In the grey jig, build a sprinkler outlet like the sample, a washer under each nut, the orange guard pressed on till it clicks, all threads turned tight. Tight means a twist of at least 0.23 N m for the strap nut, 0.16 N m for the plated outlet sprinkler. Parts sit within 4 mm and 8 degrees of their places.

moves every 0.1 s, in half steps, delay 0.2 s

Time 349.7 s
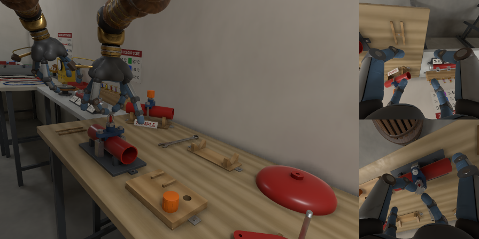C517 R451551421500600499550501587022t500479662i615500677m501520662r384500677e494460328 L383538480518591538402519501110t500565679i564500679m500435679r435500678e414463360

R499500498500608497500e447550480
R497500500500610497500
R497500500502612499500e439546483
R499500498502612499500
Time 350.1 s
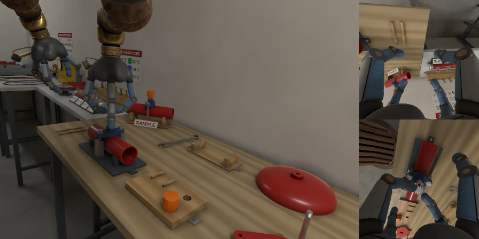C517 R451551421500600499598500520022t500479662i615500677m501520662r384500677e483472322 L383538480518591538402519501110t500565679i564500679m500435679r435500678e414463360

R499500498500610497500e438536492
R496500498500608497500
R497500500502608499500e445526497
R499500498502604499500
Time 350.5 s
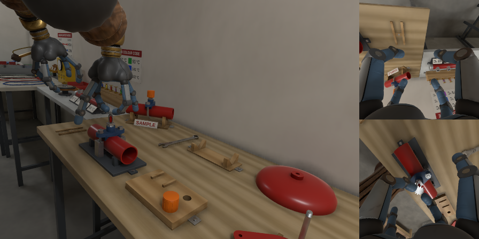C517 R451551421500600499578500438022t500479662i615500677m500520662r384500677e468482318 L383538480518591538402519501110t500565679i564500679m500435679r435500678e414463360

R499500498500570497500
R499500498500534497500
R497498500502518499500e481506505
R497498500500514500500e464512505
